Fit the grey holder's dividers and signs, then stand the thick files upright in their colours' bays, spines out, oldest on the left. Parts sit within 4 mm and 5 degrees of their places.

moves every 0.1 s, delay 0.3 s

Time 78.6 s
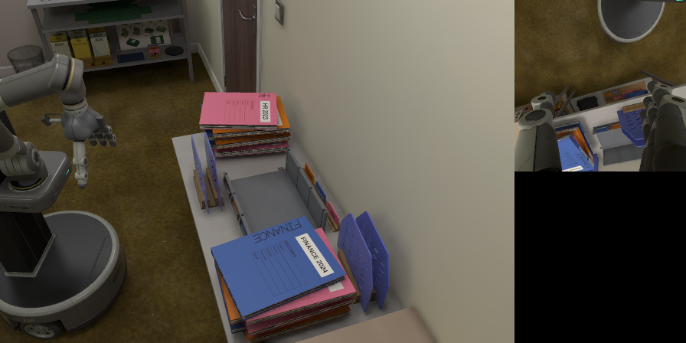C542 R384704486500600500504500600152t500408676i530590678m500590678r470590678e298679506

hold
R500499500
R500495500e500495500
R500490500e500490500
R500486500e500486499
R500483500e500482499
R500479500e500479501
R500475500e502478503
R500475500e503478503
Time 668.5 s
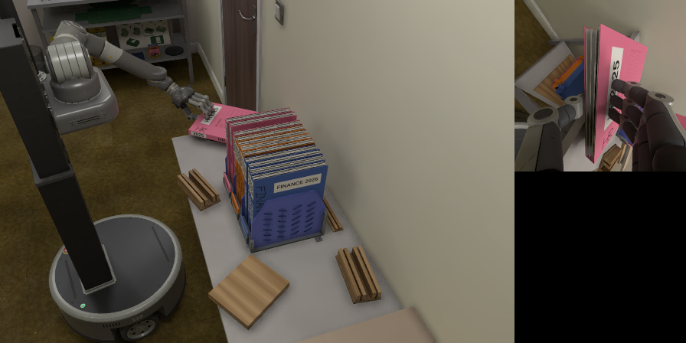C542 R443786661577558473555419481034t500470675i530527678m500527678r470527678e322683645

R506457498503500507500
R509449496503500508500
R513446495503501508500t500512496i500493498m500493498r500491497
R516448494503501508500t500512497r500491498
R520449493503500508500m500494499
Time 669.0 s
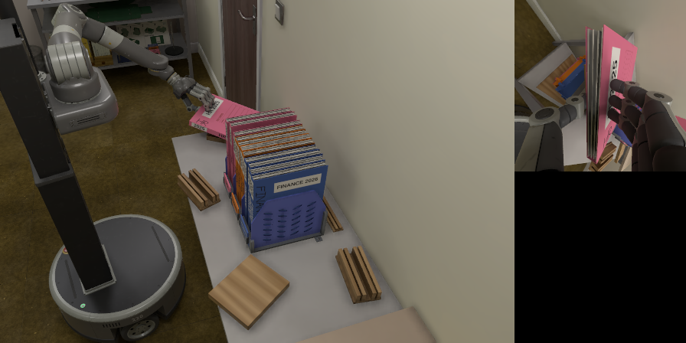C542 R445772661572564475561424479028t500473675i530524678m500525677r470525678e324669647

R523450491502500508500t500511497r500492498
R526452490502501508500t500512497i500495499m500494499r500492498
R529454490503501507500i500494499
R532456489503500507500t500512496m500494498
R535459488502500507500t500512496i500493498m500493498r500491497
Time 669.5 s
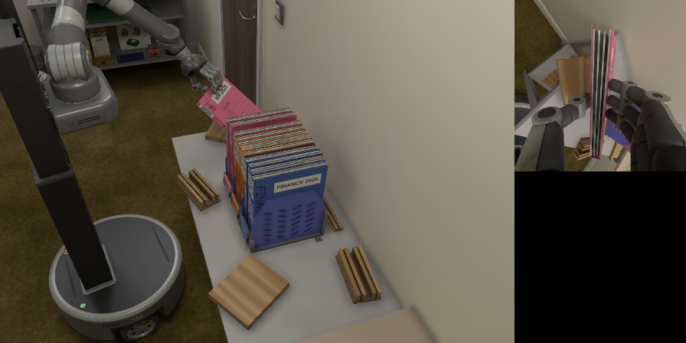C542 R456745656561576479572435476022t500476675i530522677m500522677r470521678e340632646

R537462487502501507500
R539464487503501507500m500493498
R542466486503500507500
R542468484503500508500
R535466483504500509500
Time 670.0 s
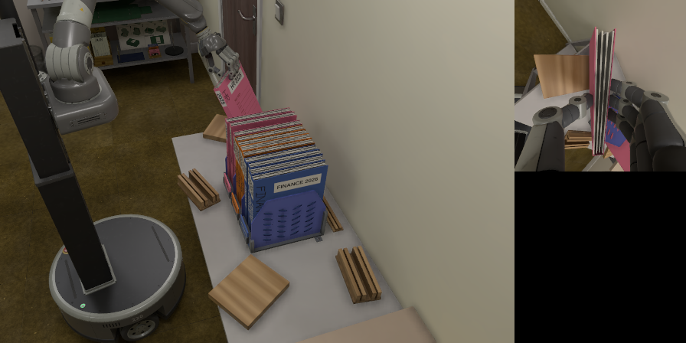C542 R475723650549585482581448472020t500477675i530521678m500521678r470521678e364608634

R526463480505500510500
R512463470506500509500
R501465460507500508500
R494470454506501508500
R492474451505501508500
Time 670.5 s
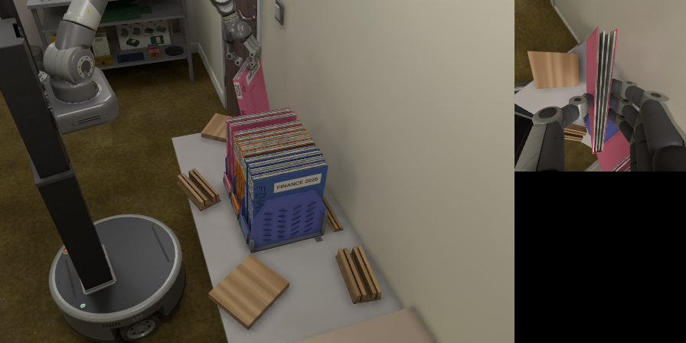C542 R494706640532594490589466469021t500477675i530521678m500521678r470521678e388597617

R490476451505502508500
R488476452505502507500
R486476453504502506500
R485476454503503506500
R484475455502504506500
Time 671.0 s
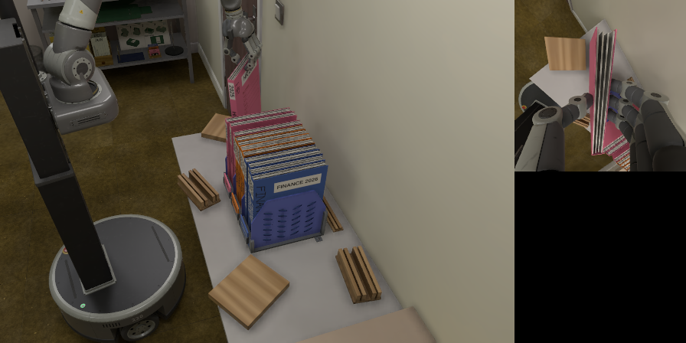C542 R490692614517599501592484464021t500477675i530521678m500520678r470520678e391583595

R482474455501504506500
R481474456500504505500
R480474457499504504500
R479474457499504504500
R478474457498504505500
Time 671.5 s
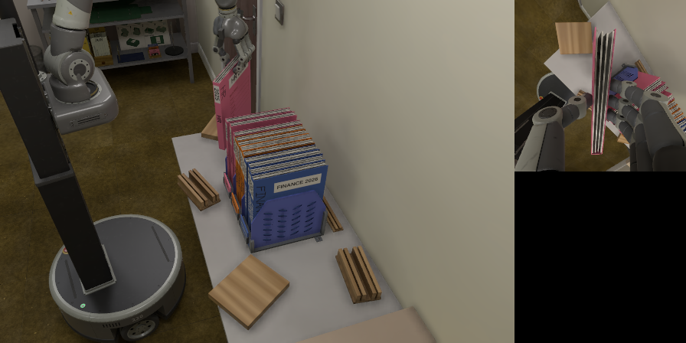C542 R481680589507600505591495458021t500476676i530520678m500520678r470520678e385575578

R478474457497505504500
R478475458497506504500t500514495
R478474458496506504500
R479474458495506504500
R480473458494507503500
